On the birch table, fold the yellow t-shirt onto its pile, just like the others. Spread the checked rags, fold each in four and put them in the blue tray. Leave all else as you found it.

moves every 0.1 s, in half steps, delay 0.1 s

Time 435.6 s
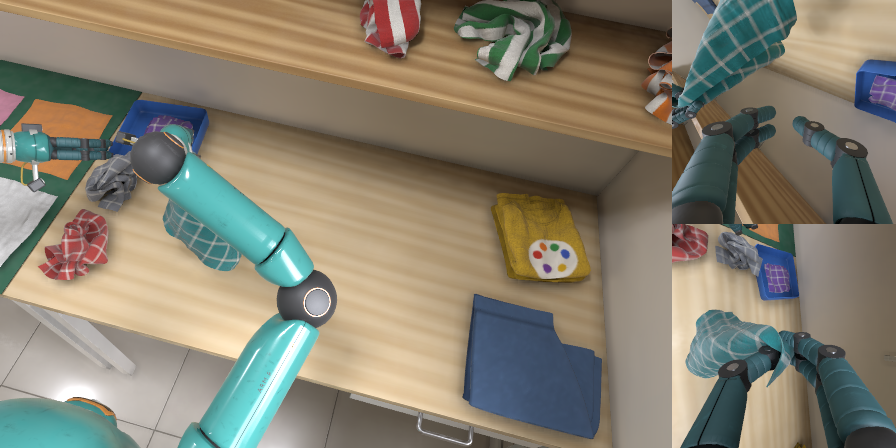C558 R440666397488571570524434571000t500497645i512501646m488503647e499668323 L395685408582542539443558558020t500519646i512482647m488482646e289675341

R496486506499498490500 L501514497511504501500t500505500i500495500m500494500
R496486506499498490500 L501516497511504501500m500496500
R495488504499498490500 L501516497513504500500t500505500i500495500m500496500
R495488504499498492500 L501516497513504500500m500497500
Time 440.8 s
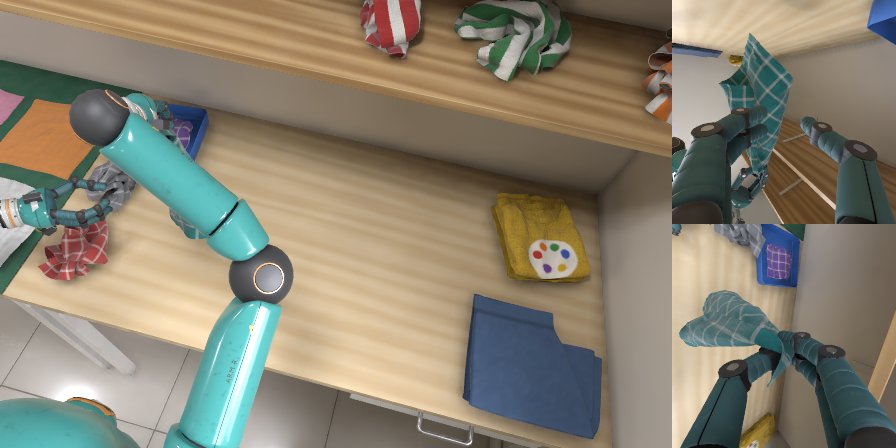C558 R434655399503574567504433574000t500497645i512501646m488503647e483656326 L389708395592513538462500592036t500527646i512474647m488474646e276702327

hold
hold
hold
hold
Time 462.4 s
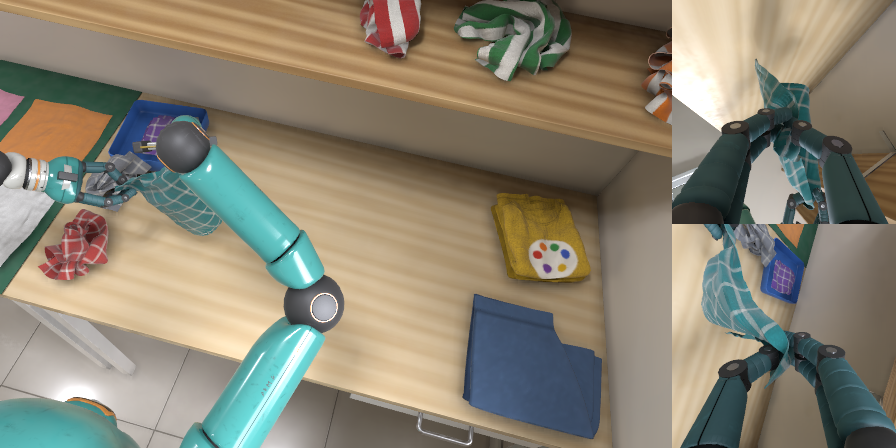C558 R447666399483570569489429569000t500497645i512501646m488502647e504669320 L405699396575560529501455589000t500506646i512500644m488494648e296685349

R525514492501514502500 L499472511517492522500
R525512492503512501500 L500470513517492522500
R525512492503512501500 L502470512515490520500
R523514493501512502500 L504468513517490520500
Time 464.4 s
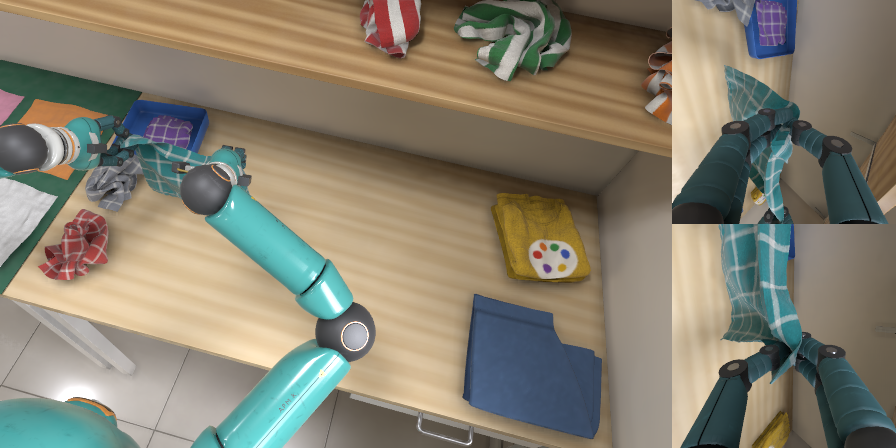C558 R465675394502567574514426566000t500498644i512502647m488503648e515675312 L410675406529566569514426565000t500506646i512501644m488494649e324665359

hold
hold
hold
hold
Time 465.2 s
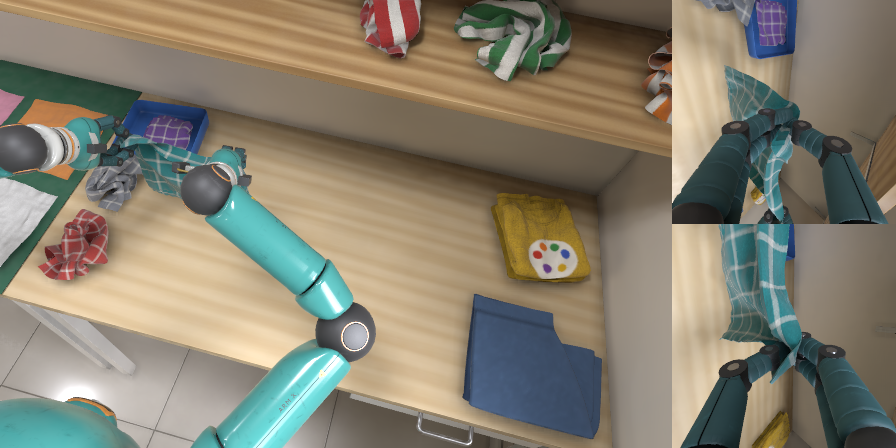C558 R465675394502567574514426566000t500498644i512502647m488503648e515675312 L410675406529566569514426565000t500506646i512501644m488494649e324666360

R511516534e496506506 L509516535
R512516538e494500506 L510518537501498502500
R510518539500502500500e492508509 L510520539
R512520538501502497500e491514511 L510520539503498501500
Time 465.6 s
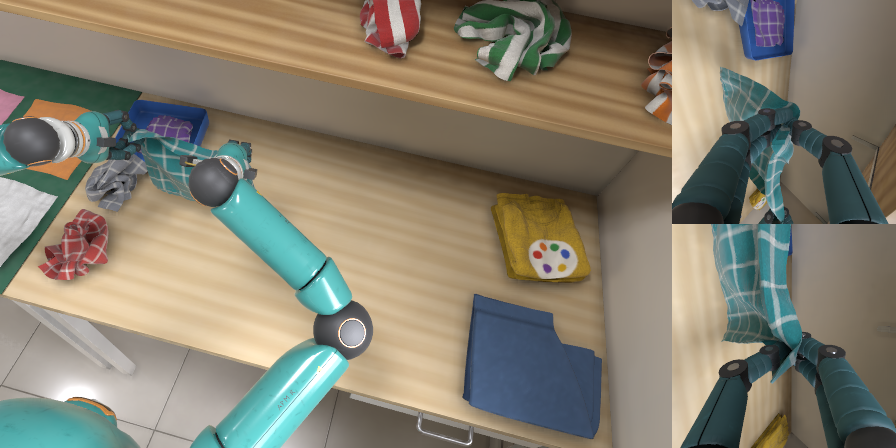C558 R468678402503566575514426565000t500498644i512502647m488503648e514676314 L412679414528566569515426565000t500506646i512501644m488494649e328668361

R512522538501502497500e491514511 L510522539
R512524536e492510509 L510524539501498502500
R511526534502502499500 L509526535
R510526530501504497500 L508526531
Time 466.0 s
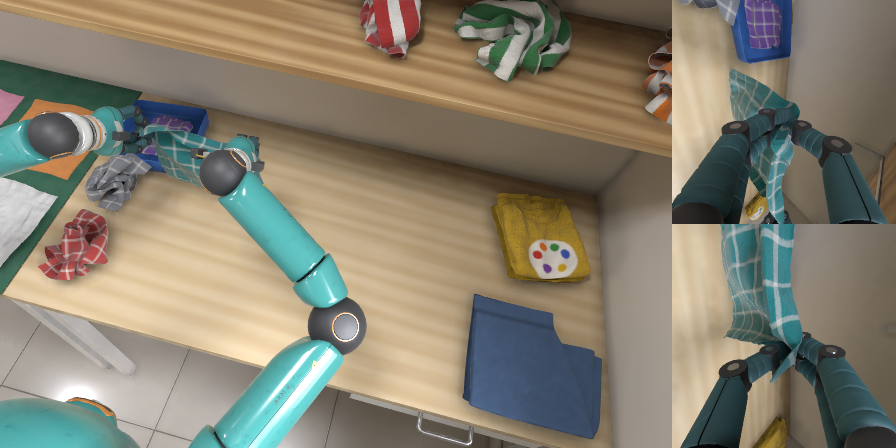C558 R470683409505566575514426565000t500498644i512502647m488503648e512678316 L414683421526566570515426565000t500506646i512501644m488494649e330670362

R509532527 L507532527501498502500
R507530521 L507530521
R507534515 L505534515
R502534508500502500500 L501534508500498500500
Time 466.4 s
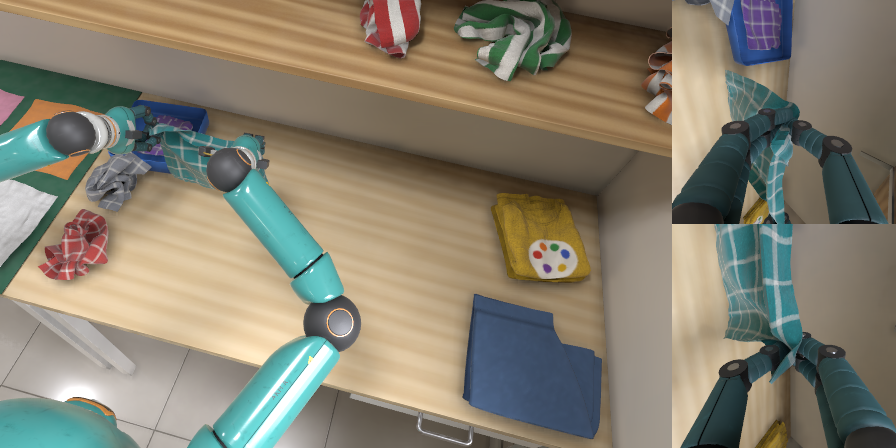C558 R472690415507566575515425565000t500499644i512502647m488503648e511682318 L416690428525566570515425565000t500506646i512501644m488494649e333674364

R499538498498502501500 L499536498498498501500
R497538490 L499540490e492512501
R498540480497500499500 L496542480498500501500e487510500
R495542472496500499500 L494542475498500501500
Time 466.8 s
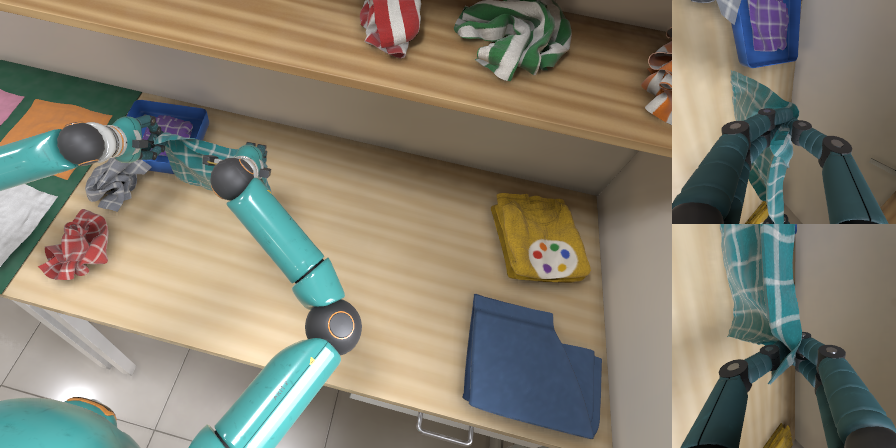C558 R472698414507567574515426565000t500499644i512502647m488503648e512687317 L416698427524567570515426566000t500506646i512501644m488494649e331677364

R492544469496500501500 L492544469496500501500
R492544467496500501500 L492544467496500501500
R493544464496500501500 L491544465496500501500
R492542463496500501500 L492544463496500501500
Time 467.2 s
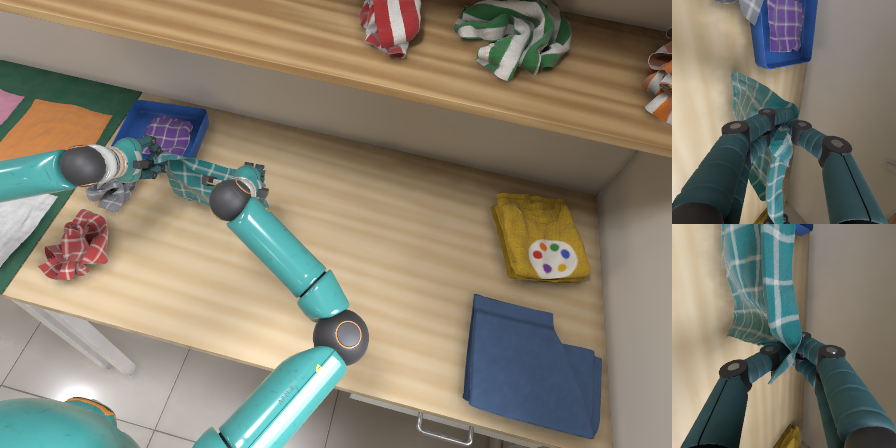C558 R470708407507569572515428568000t500499644i512502647m488503648e516691313 L414708420524569568515428567000t500506646i512501644m488494649e327681363

R490542457496500501500 L490544457496500501500
R491544452496500501500e522512476 L489544453496500501500
R490544449496500501500 L488544449494500502500
R490542449494500502500 L490542449
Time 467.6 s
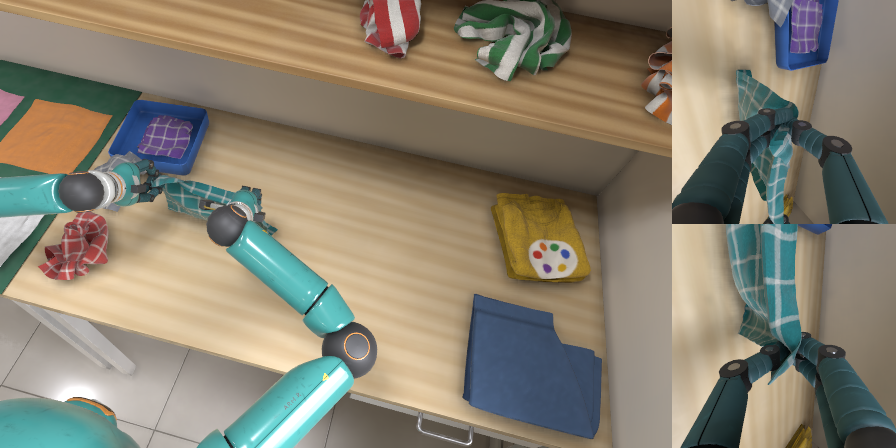C558 R468717398506571571516430569000t500499644i512502647m488503648e520695309 L412718410524571566516430569000t500506646i512501644m488494649e324685363

R487544447 L489544447496500501500
R487542445494500502500 L487544445494500502500e486512496
R489540445494500500500 L487542447494500500500e486510496
R490540449494500500500 L488540449494500500500
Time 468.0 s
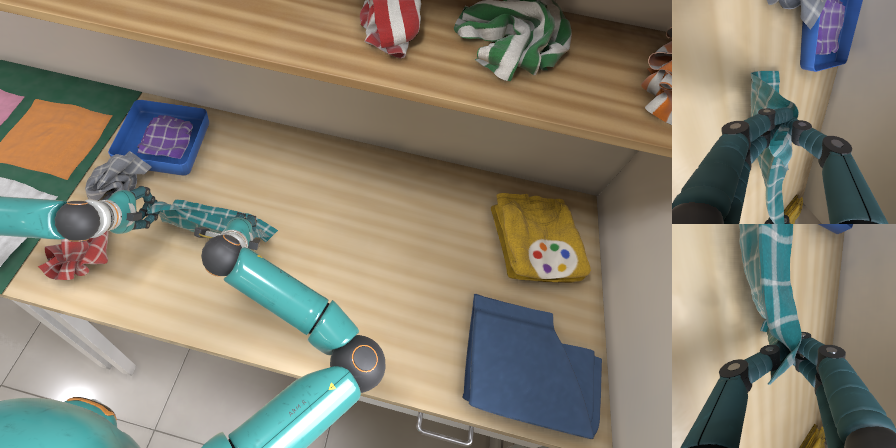C558 R466727386506573568517432572000t500499644i512502647m488503648e523698304 L409727399523573564516432572000t500506646i512501644m488494649e320688362

R489542453494500502500 L489542453494500502500
R490538455496500501500 L492540456494500502500
R490540457494500502500 L493542458494500502500
R491540459492500502500 L491540459494500502500
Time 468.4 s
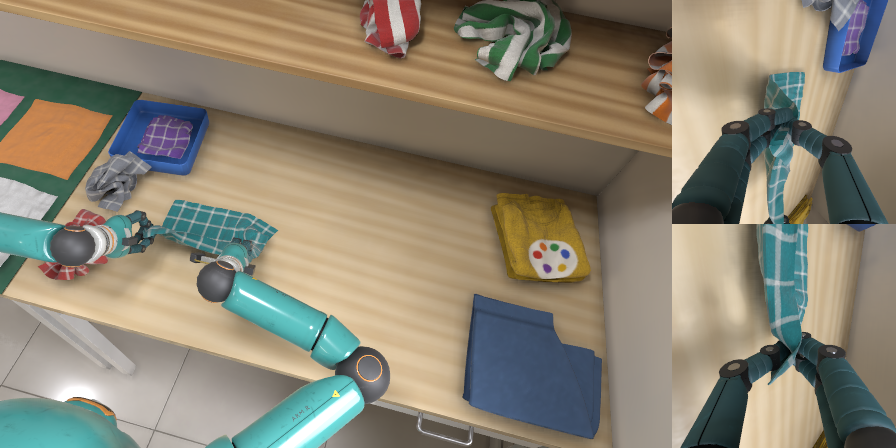C558 R463736376505576565517435574000t500499644i512502647m488503648e525702301 L407736388523576561517435574000t500506646i512501644m488494649e319692362

R492538461494500500500e505510490 L492540461494500502500
R492536461494500500500 L492540463494500502500
R492534463494500502500 L491538465494500502500
R493534464494500502500 L493534466494500502500
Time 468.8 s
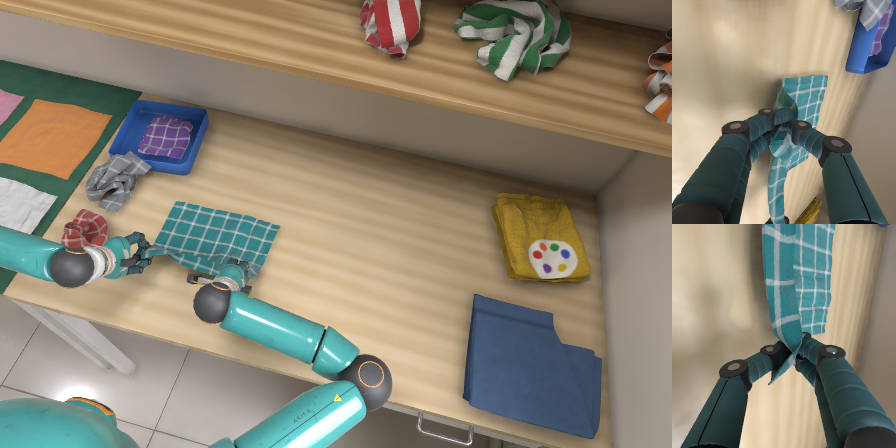C558 R461744367505579562517439577000t500499644i512502647m488503648e526705299 L405745380522579558517439577000t500506646i512501644m488494649e319697361

R492530469494500502500 L494530468494500502500e502512499
R493526471494500502500 L495528470494500502500e504508501
R493522473494500502500 L494524475
R494520475 L494520475496500501500
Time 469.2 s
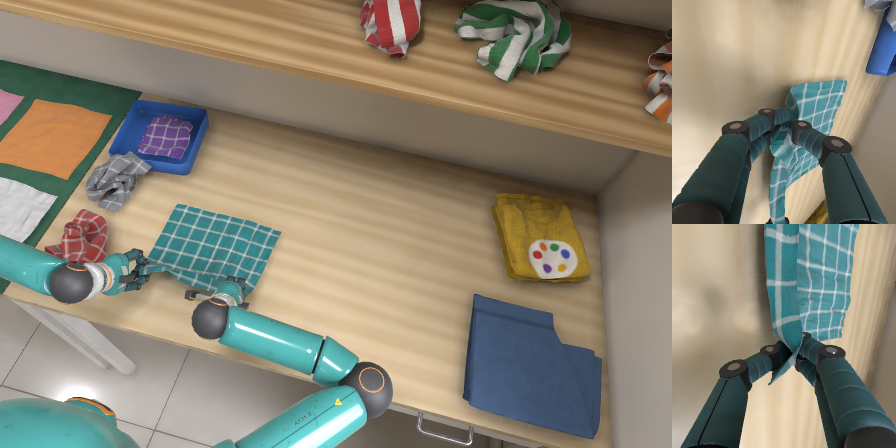C558 R460751361504581559518442579000t500499644i512502647m488503648e527709297 L404752373521581555518442579000t500506646i512501644m488494649e319700361

R495516478496500501500 L495516478496500499500
R496514480 L496514480496500499500
R496512482496500499500 L496512482496500501500
R497510484 L497512484
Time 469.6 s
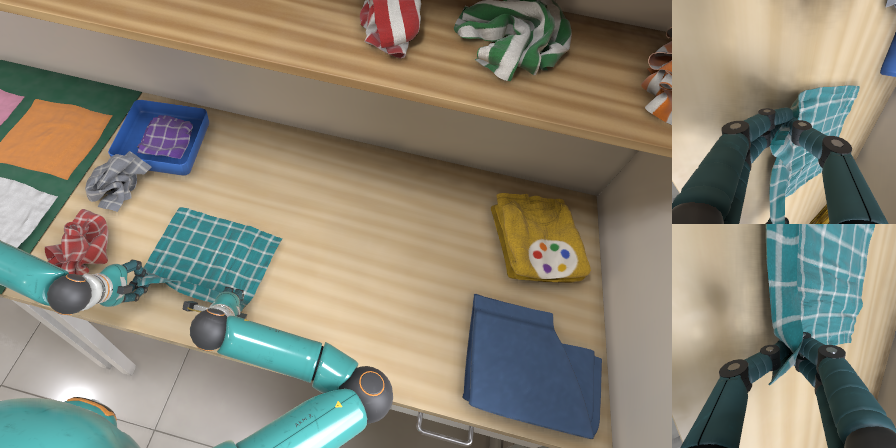C558 R459754356503582557518444581000t500499644i512502647m488503648e527710296 L403755368521582553518444581000t500506646i512501644m488494649e319702361

R496508487498500501500 L496510487498500501500
R496508489498500501500 L496506489498500501500
L498504494
hold
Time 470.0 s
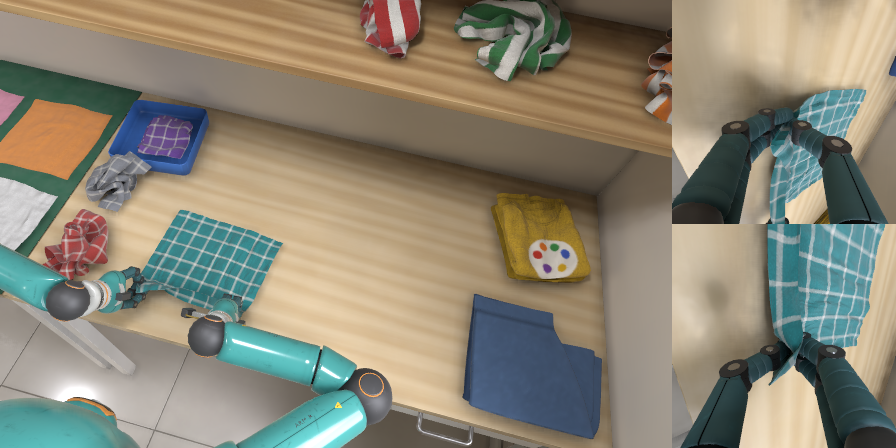C558 R458756353503583555518445582000t500499644i512502647m488503648e527711296 L402757366521583551518445582000t500506646i512501644m488494649e319703361

hold
hold
hold
R501500497 L497500497
R504502492 L496502495
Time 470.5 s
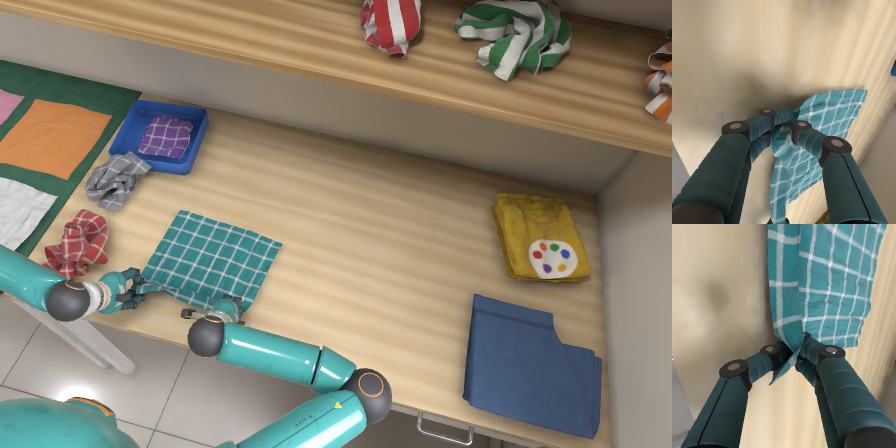C558 R458756353503583555518445582000t500499644i512502647m488503648e527711296 L402757365521583551518445582000t500506646i512501644m488494649e319704361

R503502491 L494502494
R502502493t500525483 L494502496t500470480i500516491
R503502495t500518488i500484490m500481488 L495500497t500477486i500510494m500521488
R501500497t500505497i500495497m500493495 Lt500491495i500500499m500509495
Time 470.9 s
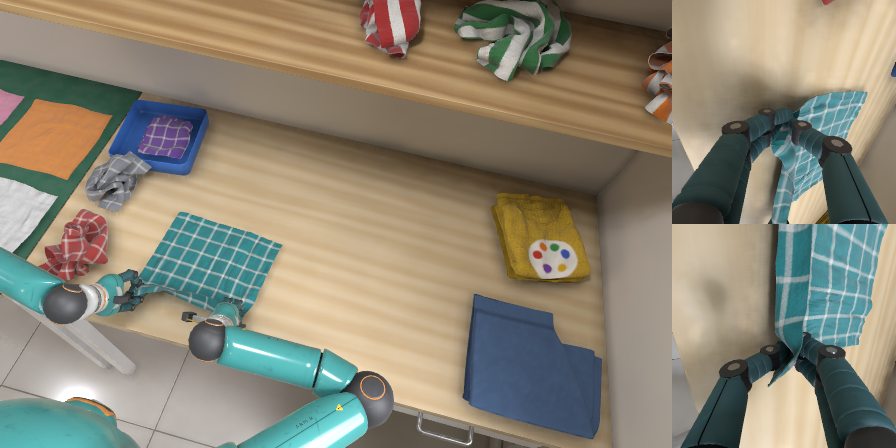C558 R459757351503583555518445582000t500499644i512502647m488503648e527711294 L401757364521583551519445582000t500506646i512501644m488494649e318704360

R501496497t500488501i500510499m500508498 L497498499t500506499i500487503m500494498
Rt500492502i500505500m500503498 L497496499t500503500i500490503m500498498
R502496499t500483503i500513500m500511499 L497494499t500512500i500481504m500490498
R503494497t500491502i500507501m500505500 L497494497t500506501i500491502m500496500
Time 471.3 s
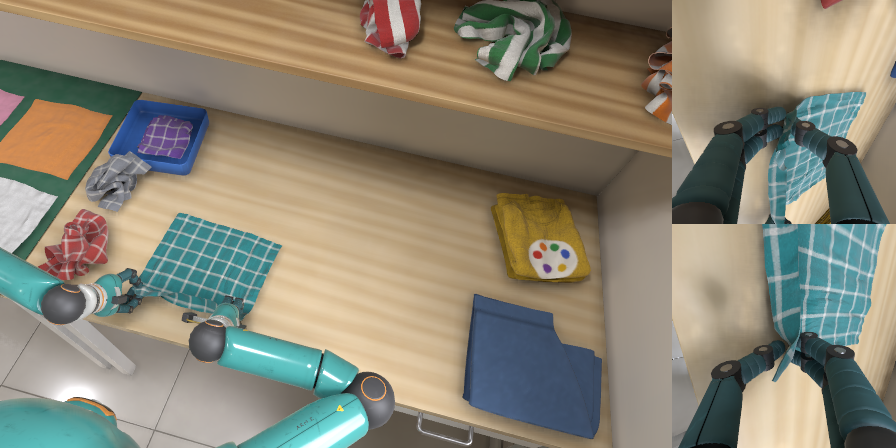C558 R459756351503583555518445582003t500490645i512509646m488509646e528711294 L400757364520583551518445582004t500511645i512490646m488490646e318704360

R511494488496500501500t500490500i500510500m500510500 L486494494496500501500t500510500i500490500m500491500
R519494481492500502500t500497500i500504500m500504500e517472480 L475494493492498502500t500504500i500497500m500496501
R527494479488500502500t500494500i500507500m500507500 L466494492488498502500t500506500i500495500m500493501
R534492481486500502500t500497500i500504500 L463492495486500502500t500503500i500497500m500496500
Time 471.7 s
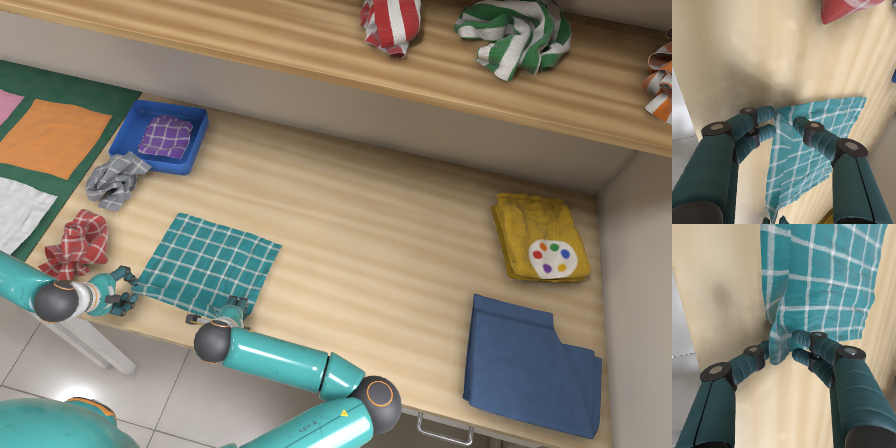C558 R463755348502586551519450584020t500481646i512518647m488517646e531706290 L395755363519586547518450585020t500520646i512482647m488482647e313701359

R532484488485498505500t500494500i500506500m500506500 L465484503484502503500t500505500i500494500m500494500e455460483
R530474497485498507500t500497500i500503500 L472472511484502501500t500503500i500497500m500497500
R527462506486498509500t500495500i500505500m500505500 L478462517482502497500t500505500i500495500m500495500
R523458512484498509500 L485458518482502497500t500503500
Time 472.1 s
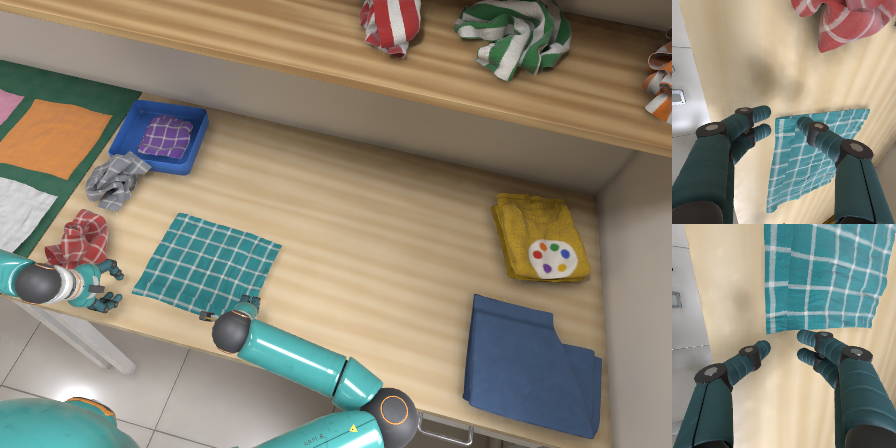C558 R469749346497591541520460590031t500475646i512523647m488523646e535697284 L389750364520591536520460590030t500524646i512477647m488477647e304692354

R514462517484498509500i500503500m500503500 L493460519482502497500t500503500i500497500m500496500
R506468519485498507500t500498500i500502500m500502500 L502466520483502499500t500502500i500498500
R502474525487498506500 L511472522484500501500
R499476530485500505500i500501500m500501500 L516474524484500501500t500501500i500499500
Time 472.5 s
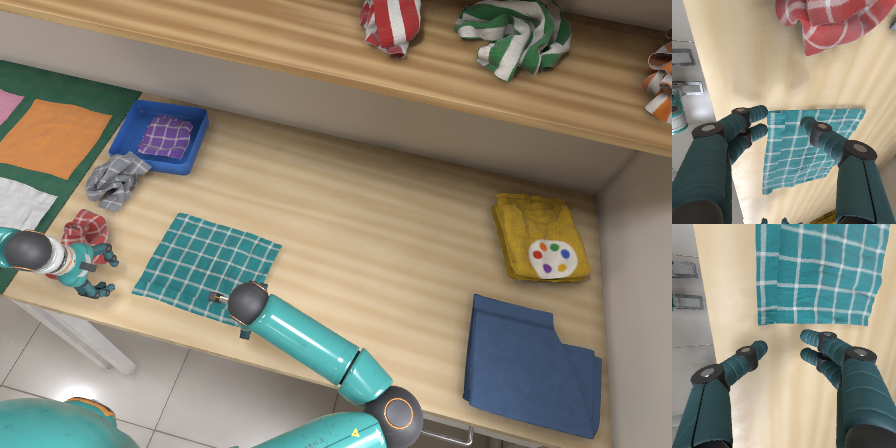C558 R471742349492594532521470593037t500473646i512526647m488526646e535693284 L389743367521595525520471593036t500527646i512474647m488474647e301688353

R496478535485500505500i500501500 L522476529485500500500
R493478538487500504500 L527478531486502502500
R490480541486500502500 L534480533486500502500
R489482545486500502500t500499500m500501500 L538482534486500502500t500501500i500499500m500499500
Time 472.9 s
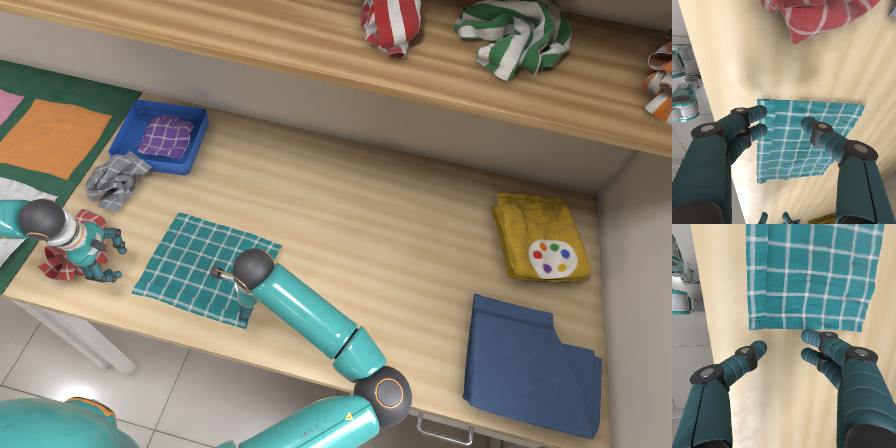C558 R470737358488597520522483596038t500472646i512527647m488527647e530693295 L395737374519597513521483596037t500528646i512473647m488473647e309686358

R486486549486500502500 L541484535487500504500e556492524
R482488550488500502500 L545484534487500504500
R478488549488500502500 L546486533489500504500
R477490552487500500500 L549490535490500503500
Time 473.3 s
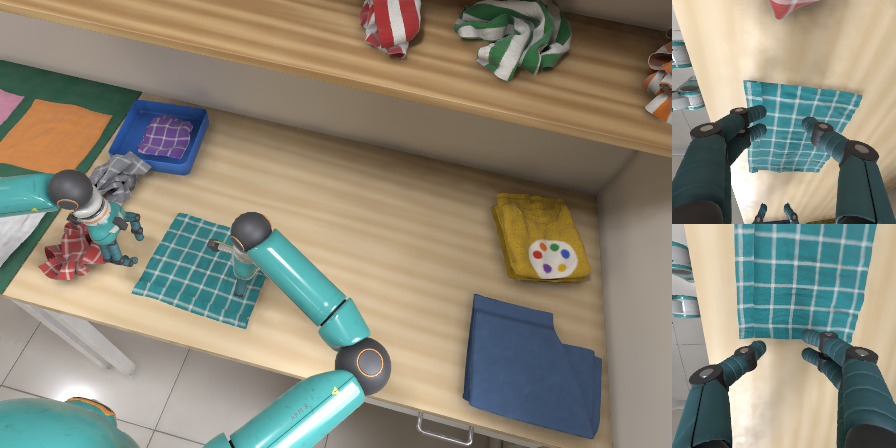C558 R466734368486599510522493597039t500471646i512527647m488528647e522694307 L404734382516599503521494597039t500529646i512473647m488473647e322686363

R475492552489500499500 L551492534491500505500
R477496545491500499500 L548494531491500505500
R486498528496500499500 L529496518
L510498505
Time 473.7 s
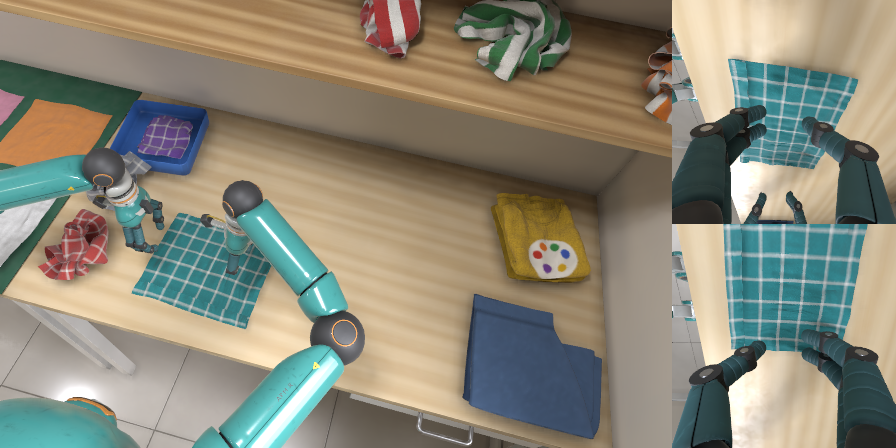C558 R462733377486599503522500598039t500471646i512527647m488528647e512693317 L414733388513599496522501598039t500529646i512473647m488473647e335685365

hold
L500500500500500500500
hold
hold
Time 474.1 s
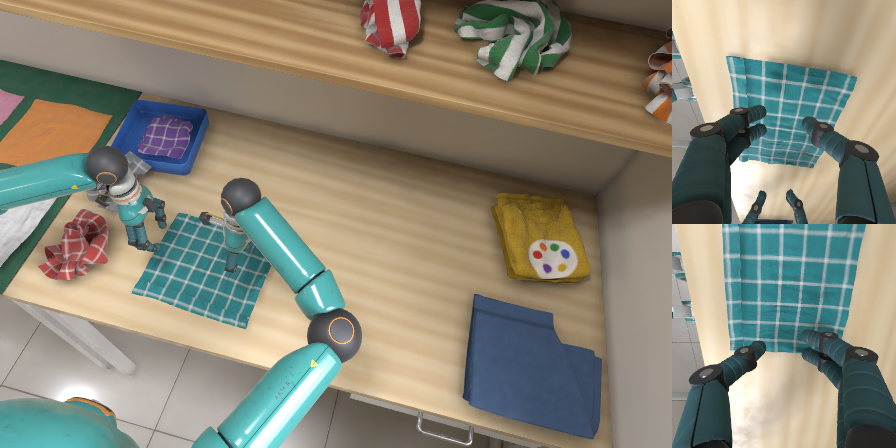C558 R461733377486599503522500598039t500471646i512527647m488528647e512693317 L414733388513599497522500598039t500529646i512473647m488473647e336685365

R493508479499502496500 L498510482501502504500
R484518457499504492500 L494520462501504508500
R480528443499504490500e513504488 L494530447502506512500
R478534438498506488500e510504491 L492536444502506512500
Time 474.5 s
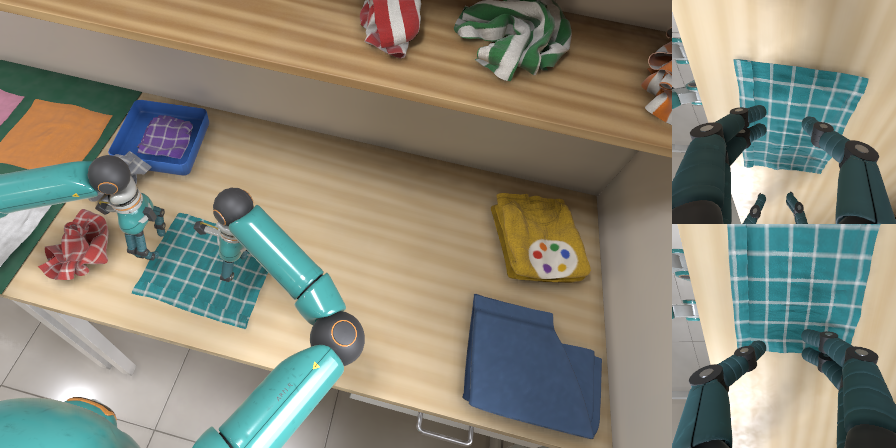C558 R459736370491600503524499597039t500471646i512527647m488528647e514694315 L413736381508600497524501597039t500529646i512473647m488473647e335686365

R479540440498506488500 L493544446502506512500
R478544446499504490500 L493548452499506511500
R485546461499504492500 L495550466501504508500
R490548476 L498550482
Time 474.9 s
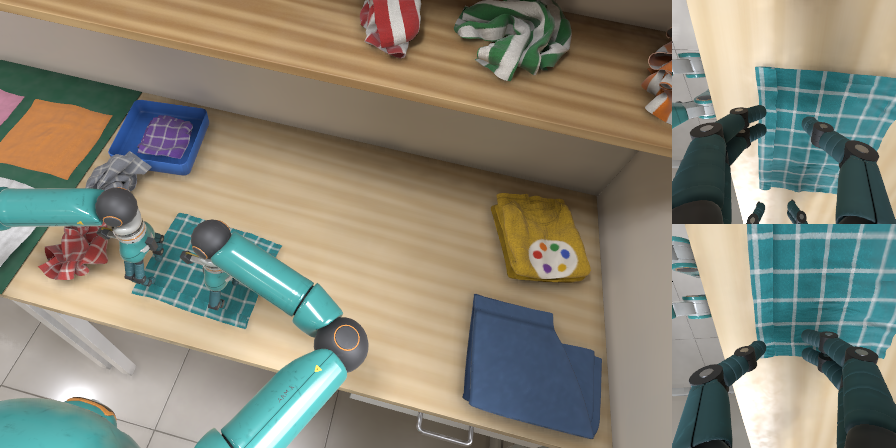C558 R455746358500600503528497596039t500471646i512527647m488528647e515698314 L411747371500600498528502596039t500529646i512473647m488473647e336690365

R494546489 L500548494
R497544499 L499546498
R500538500 L500538500
R500530500 L500530500
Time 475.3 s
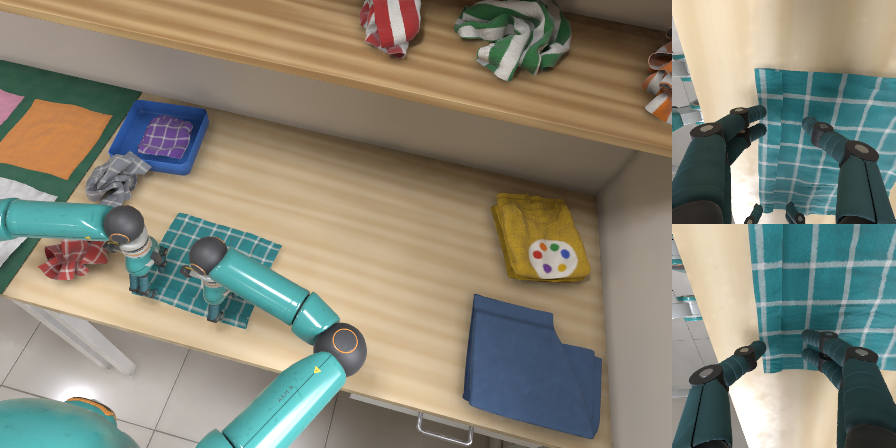C558 R454755357500600502528498596039t500471646i512527647m488528647e515703313 L411756370500600498528502596039t500529646i512473647m488473647e336695365

R500516500 L500516500
L500506500
R500500500
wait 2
R500502500 L500502500
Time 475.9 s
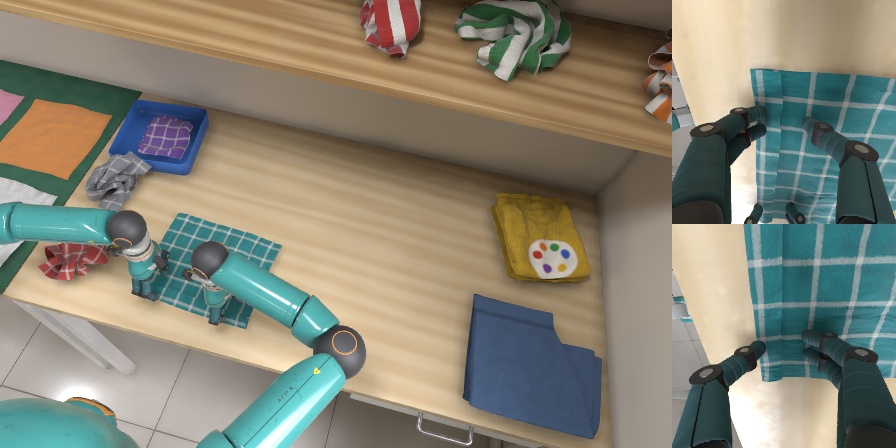C558 R454758357500600503528498596039t500471646i512527647m488528647e515704313 L411758370500600498528502596039t500529646i512473647m488473647e336697365

R500504500 L500504500
R500504500 L500506500
R500504500 L500504500
R500504500 L500504500
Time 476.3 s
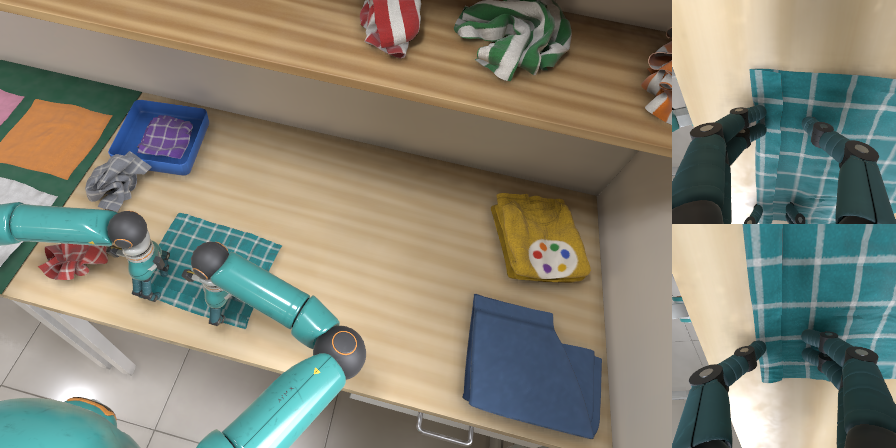C558 R454758357500600503528498596039t500471646i512527647m488528647e515704313 L411759370500600498528502596039t500529646i512473647m488473647e336697365

R500506500 L500504500
R500506500 L500506500
R500506500
hold
R501506502 Li500499500
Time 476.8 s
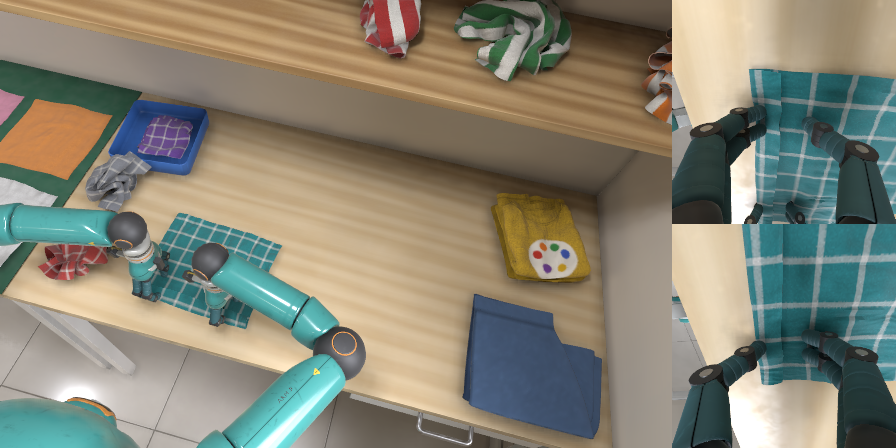C558 R454759357500600502528498596039t500472645i512527647m488528647e515705313 L411760370500600498528502596039t500529646i512473647m488473647e336697365

hold
hold
L500504500
R500504500497500499500 Li500499500m500499500
R500504500496500499500
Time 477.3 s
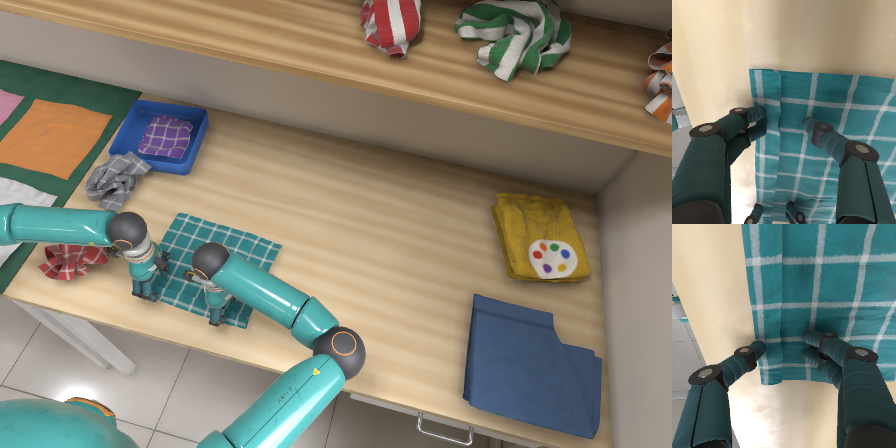C558 R454759357500600502528498596039t500471645i512527647m488528646e515705313 L411760370500600498528502596039t500529646i512473647m488473647e336697365

Ri500501500
hold
Lm500499500
Rt500497500i500504500m500503501 Lt500503500i500497500m500496500
R499506498i500505500m500504501 L499504498i500496500
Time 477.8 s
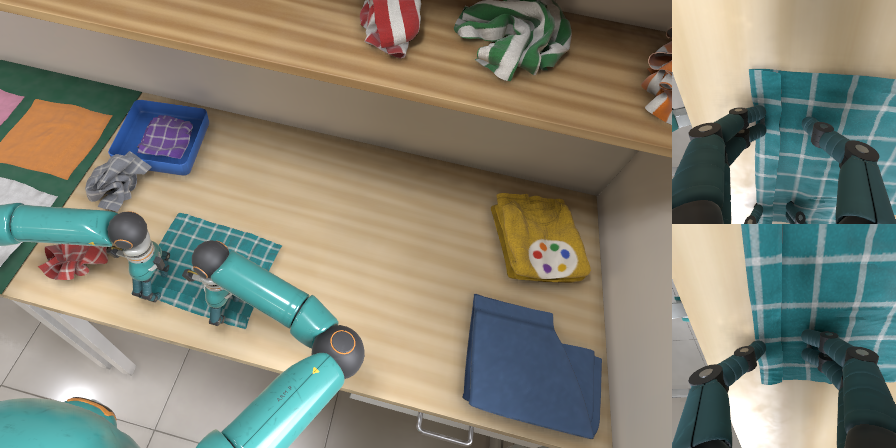C558 R454759357500600501528499596040t500471646i512527646m488528646e514705313 L411760370500600498528502596040t500529646i512472646m488472646e336697365

R499506496t500495500i500507501m500506501 L499504496t500505500i500494500m500494500
R498504494t500495500i500507501m500507501 L498504494t500506500i500494500m500494500
R500504494t500495500i500507501m500508501 L498504494t500507500i500493500m500493500
R500506494i500508500m500509501 L498504494t500507500i500493500m500493500
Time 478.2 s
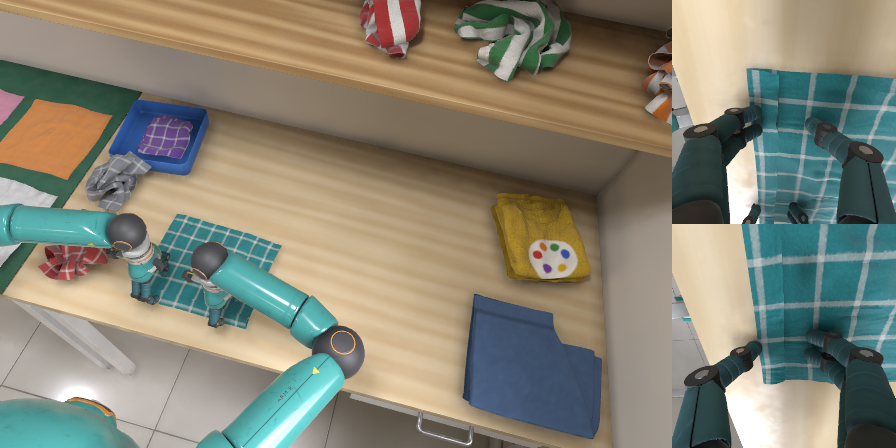C558 R454759356500600501528499596050t500465646i512533647m488532647e515705313 L411760369500600498528502596050t500534645i512467646m488466646e336697365

R498506494t500497500i500508500m500510500 L498504494t500508500i500492500m500492500
R498504494t500497500i500508500m500510500 L499504496t500508500i500493500m500495500
R499504496t500496500i500508500m500511500 L499504496t500509499i500497500
R501506496i500507500m500509500 L499504496i500500501m500500501
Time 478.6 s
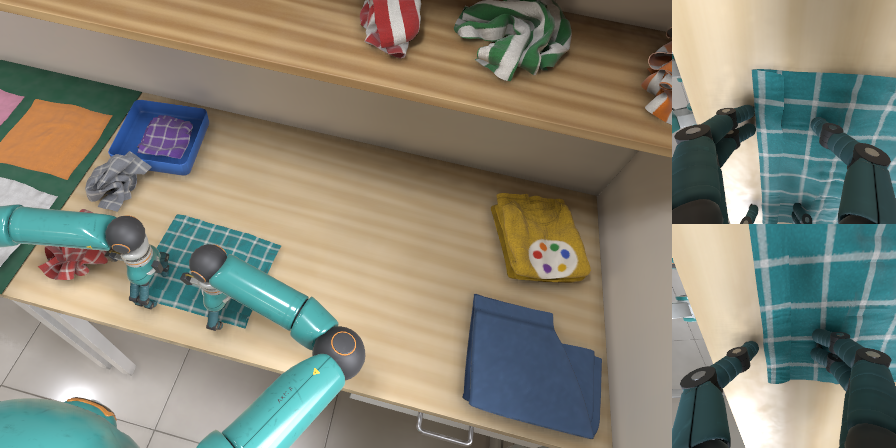C558 R453759355500600501528499596062t500462646i512540646m488540646e515705313 L410760367500600498528502596064t500541645i512459646m488460646e336698365

R500506494t500495500i500508500m500509500 L499504496t500508500i500499501m500498501
R500504494 L499502496t500506500i500499500m500498500
R500506494t500495500i500507500m500507500 L498504494t500502501i500496500m500495500
L498504494t500500501i500495500m500494500
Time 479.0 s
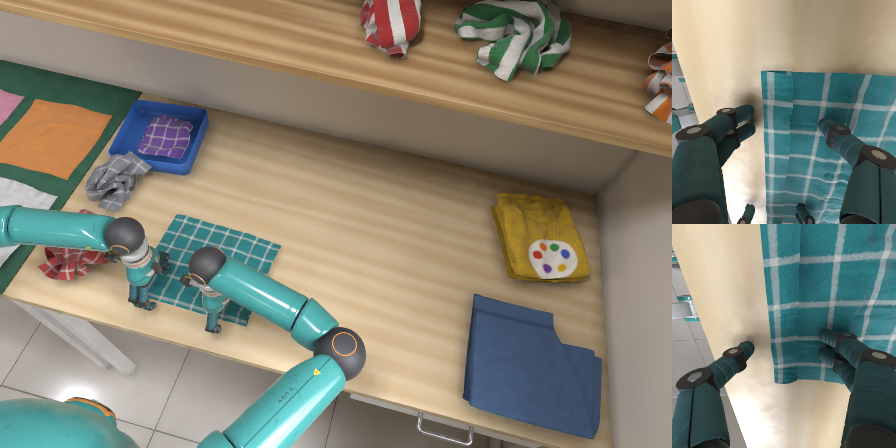C558 R453759354500600501528499596074t500457646i512547646m488548646e515705312 L410760367500600498528502596072t500548645i512459647m488459647e335698365

R501504496i500503500 L498504494t500499501i500495500m500495500
Ri500501500m500501501 Lt500497501i500496500m500496500
R499504498m500500501
Ri500498500m500498501 Lt500495500i500502500m500502500
Ri500497500m500497501 Lt500492500i500507500m500507500
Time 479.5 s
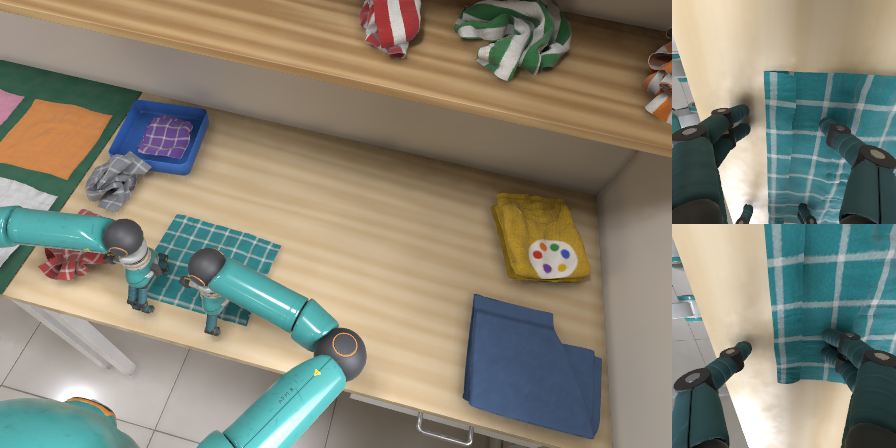C558 R453759353500600501528499596078t500455646i512549646m488550646e515705312 L410760366500600499528501596077t500548646i512454647m488454647e335698365

Ri500496500 L499504498t500487499i500511499m500511499
R502496499i500496500m500495500 L499496498t500485499i500512499m500512499
R502486499t500501500i500496500 L499486498
R500480500m500495500 L500480500t500497500i500502500m500502500
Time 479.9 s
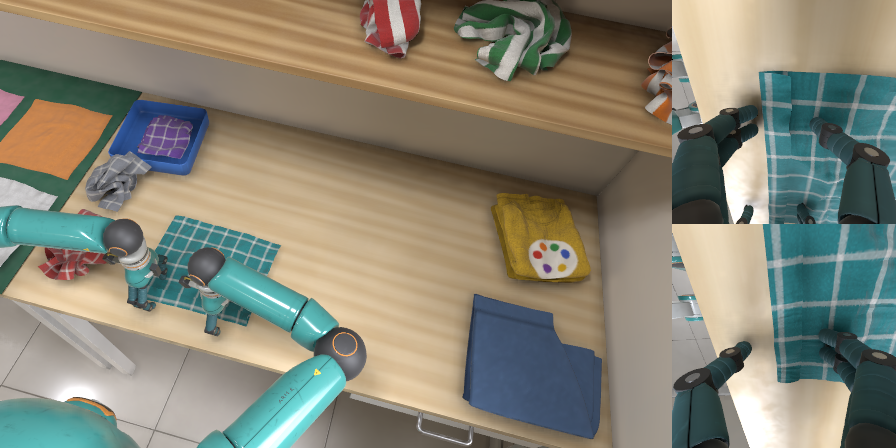C558 R453758353500600501528499596074t500455646i512545646m488546647e515705312 L410759366500600498528502596051t500534645i512466646m488466646e335697365

R500482500t500502500i500497500m500498500 L500480500t500504501i500497501m500497501
R500488500t500511499i500490500m500491500 L500488500t500510501i500492501m500492501
R501494502t500501500i500499500m500499500 L501494502t500505501i500496501m500496501
R502498506t500507500i500494500m500494500 L501498504t500503500i500497500m500498500
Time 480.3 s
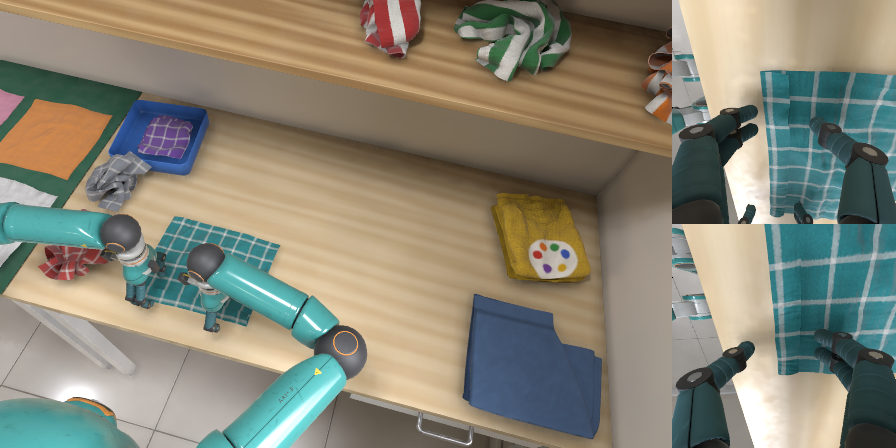C558 R453755353500600500528500596061t500461645i512538646m488540647e515703313 L410756366500600498528502596062t500540646i512461647m488461647e335695365

R502498508t500502500i500497500 L502498506498500501500t500497500i500503500m500503500
R503498510t500504500i500497500m500497500 L503498510t500495499i500504499m500504499
R504498511t500511498i500492499m500492499 L504498511t500497500i500503500m500503500
R502498514t500504500i500496500m500495500 L504498511t500495500i500505500m500505500
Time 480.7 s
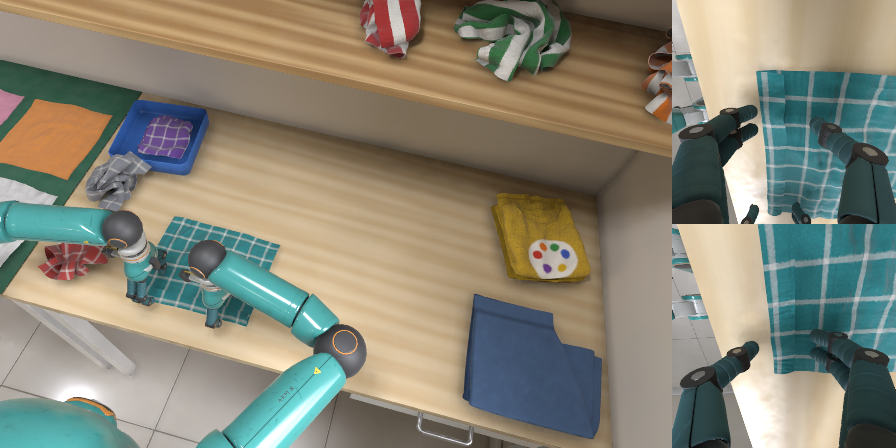C558 R454755355500600500528500596053t500466645i512535646m488536647e515703313 L410755368500600497528503596055t500536645i512464646m488464646e336695365

R503498516t500504500i500496500m500495500 L502498512499502503500t500493499i500505499m500506499
R505500515t500501501i500496501m500495500 L502500512t500497500i500503500m500503500
R504500513t500504500m500495500 L504500513t500496500i500505500m500505500
R502500514t500504500i500496500m500495500 L504500511t500496501
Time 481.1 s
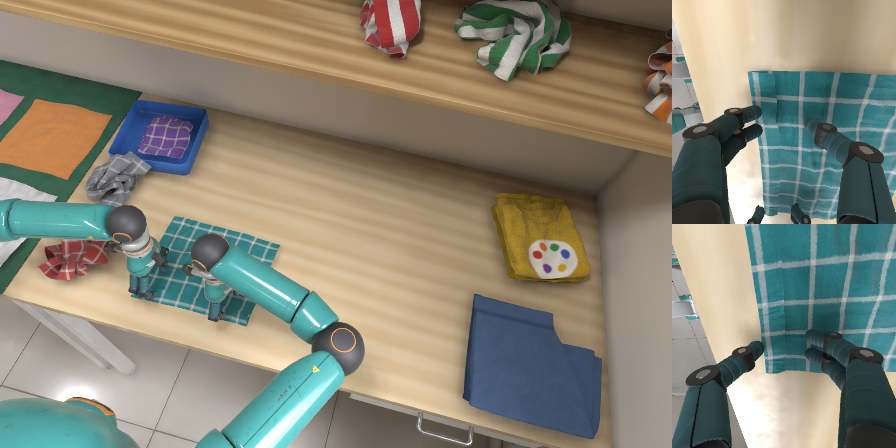C558 R455754358500600500528500596044t500470645i512530646m488531646e514703314 L411755370498600497529504596047t500532645i512468646m488468646e337695365

R502500514t500504500i500495500m500495500 L501500510498500501500i500504500m500504500
R504500511t500504500i500495500m500495500 L501500510t500495500i500504500m500504500
R502500508t500501500i500498500m500499500 L502500508t500495500i500504500m500504500
R501500504t500507499i500495499m500495499 L501500504i500504501m500504501
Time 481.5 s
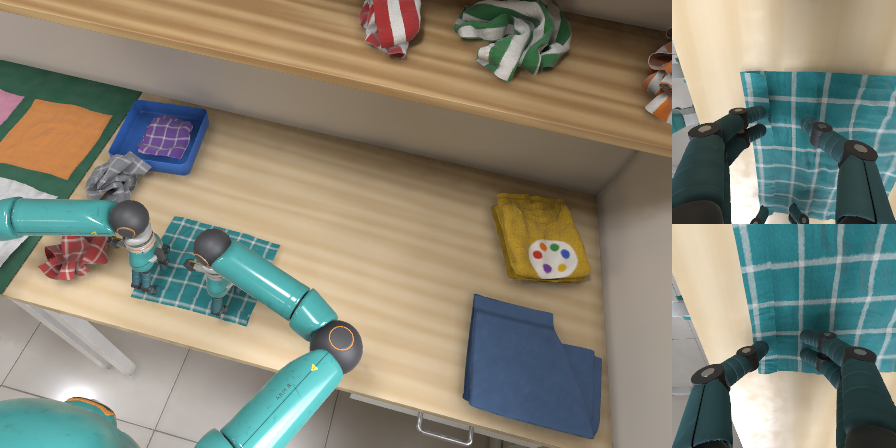C558 R455754361500600500528500596033t500475645i512525647m488525646e513703314 L411755372498600496529505596036t500527646i512473646m488473646e338695365

Rt500501500i500498500m500498500 Li500501500m500501500
Rt500505499i500495499m500496499 Lt500492498i500506499m500506499
Rt500499501i500499501m500499501 Lt500498500i500502500m500502500
Rt500502500i500499500m500499500 Lt500496498i500504499m500504499
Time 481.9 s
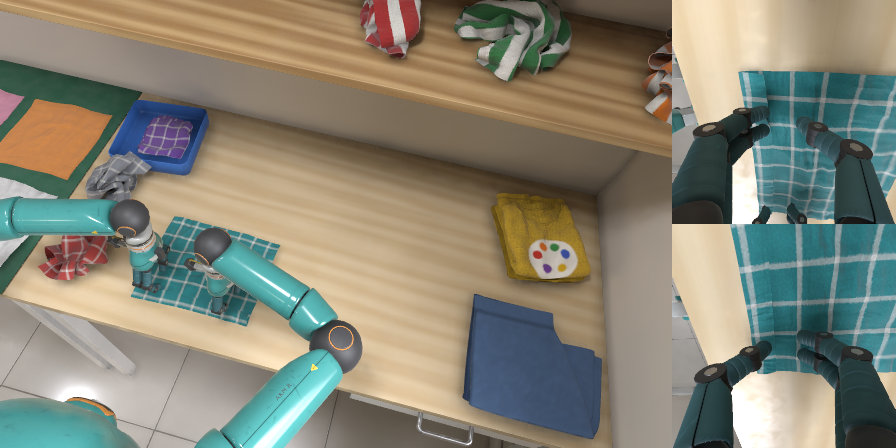C558 R455754361500600500528500596026t500479645i512521646m488522646e513703315 L411755373498600496529505596025t500520645i512478646m488478646e338695365

R501502502t500499501m500500501 L501502502t500503501i500501501m500501501
R501508502 L501508502
R500514500 L500514500
R499518498 L499518498
